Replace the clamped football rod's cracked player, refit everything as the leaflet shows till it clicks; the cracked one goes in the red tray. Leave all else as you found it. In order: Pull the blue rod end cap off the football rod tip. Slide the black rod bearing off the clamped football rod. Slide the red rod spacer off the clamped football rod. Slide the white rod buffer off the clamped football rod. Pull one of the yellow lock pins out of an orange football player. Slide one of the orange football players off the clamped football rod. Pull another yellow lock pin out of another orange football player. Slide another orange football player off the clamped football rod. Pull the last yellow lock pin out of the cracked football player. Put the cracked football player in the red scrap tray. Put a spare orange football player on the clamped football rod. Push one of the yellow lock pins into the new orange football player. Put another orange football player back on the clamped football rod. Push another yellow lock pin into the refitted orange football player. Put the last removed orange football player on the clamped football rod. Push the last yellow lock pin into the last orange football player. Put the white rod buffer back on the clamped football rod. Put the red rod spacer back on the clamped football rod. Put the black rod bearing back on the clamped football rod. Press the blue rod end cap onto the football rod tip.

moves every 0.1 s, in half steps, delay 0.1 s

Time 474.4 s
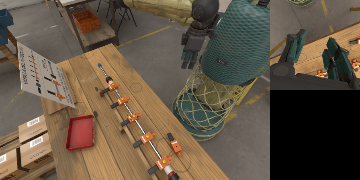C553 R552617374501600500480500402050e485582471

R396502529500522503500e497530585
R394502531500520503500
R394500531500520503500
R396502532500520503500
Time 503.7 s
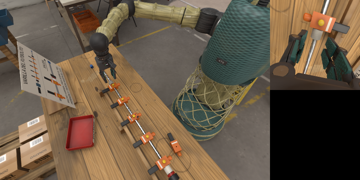C553 R456655387500600500414500449044e485609503

hold
hold
hold
R502496497
hold
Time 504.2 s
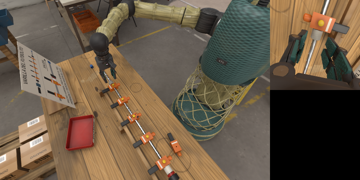C553 R456655387500600500414500449044e484609503

hold
R501498498
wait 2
R503508500
R503518500
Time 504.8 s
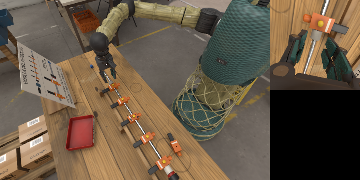C553 R456655387500600500414500449044e484609502

R500532500
R500542500
R502538501
R503526500
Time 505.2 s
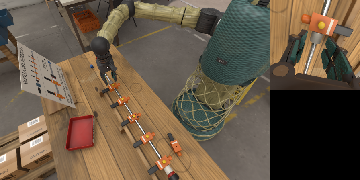C553 R456661387500600500414500449044e484611503

R503510500
hold
hold
R501498498500500500460
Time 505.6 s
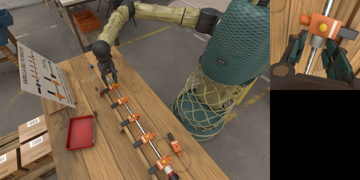C553 R456665387500600500414500449044e484611503

R501500498500500500460
R501500498500500500460
R500498500500500500474
hold
